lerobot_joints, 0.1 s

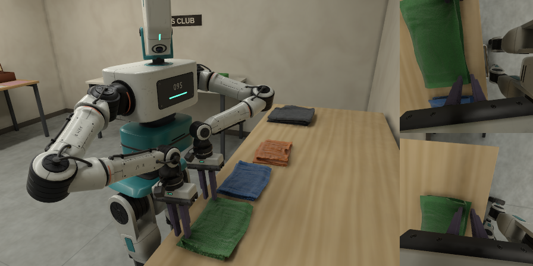R joints 65 61 -98 139 53 -78 -16, 298 -210 836, 13 2 -99, -98 -14 -13, 24. L joints 79 8 -109 121 -116 82 36, 269 2 836, 12 2 -99, -98 -14 -13, 24. Torso joints 400. Base. Camera 740 -756 1436, -52 77 -36, 84 55 -3
{"right_j1.pos": 65.3, "right_j2.pos": 61.3, "right_j3.pos": -97.6, "right_j4.pos": 138.5, "right_j5.pos": 52.6, "right_j6.pos": -77.9, "right_j7.pos": -15.8, "right_grip.pos": 19, "left_j1.pos": 79.2, "left_j2.pos": 8.2, "left_j3.pos": -109.3, "left_j4.pos": 121.3, "left_j5.pos": -116.3, "left_j6.pos": 82.4, "left_j7.pos": 36.1, "left_grip.pos": 19, "t1.pos": 400.2, "forward.pos": 0.0, "left.pos": 0.0, "turn_left.pos": 0.0}

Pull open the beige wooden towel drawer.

{"right_j1.pos": 66.0, "right_j2.pos": 60.4, "right_j3.pos": -97.1, "right_j4.pos": 137.4, "right_j5.pos": 56.9, "right_j6.pos": -79.2, "right_j7.pos": -17.2, "right_grip.pos": 19, "left_j1.pos": 78.7, "left_j2.pos": 8.9, "left_j3.pos": -108.3, "left_j4.pos": 120.7, "left_j5.pos": -113.6, "left_j6.pos": 81.6, "left_j7.pos": 34.2, "left_grip.pos": 19, "t1.pos": 400.2, "forward.pos": 0.0, "left.pos": 0.0, "turn_left.pos": 0.0}
